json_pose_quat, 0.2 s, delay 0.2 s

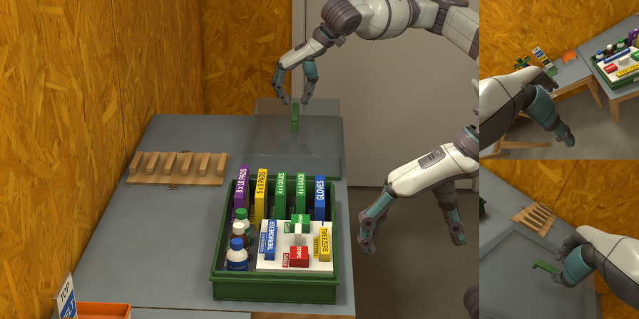R 622 -430 148, 0 1 -100, 99 -16 0, 28, tips 21 34 153, 29 83 154, 6 83 154. L 544 500 273, 0 0 -100, -100 0 0, 119, tips 21 14 152, 30 -130 154, 6 -130 154. Base. Camera 848 1505 913, -3 -90 -44, -100 5 -2
{"right": {"position": [0.622, -0.430, 0.148], "rotation": [0.002, -0.762, -0.648, -0.004], "gripper": 0.028, "thumb": [0.021, 0.034, 0.153], "index": [0.029, 0.083, 0.154], "middle": [0.006, 0.083, 0.154]}, "left": {"position": [0.544, 0.500, 0.273], "rotation": [0.000, 0.707, -0.707, 0.000], "gripper": 0.119, "thumb": [0.021, 0.014, 0.152], "index": [0.030, -0.130, 0.154], "middle": [0.006, -0.130, 0.154]}, "base": [0.000, 0.000, 0.000]}

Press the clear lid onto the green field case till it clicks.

{"right": {"position": [0.622, -0.428, 0.130], "rotation": [-0.001, -0.759, -0.651, -0.001]}}
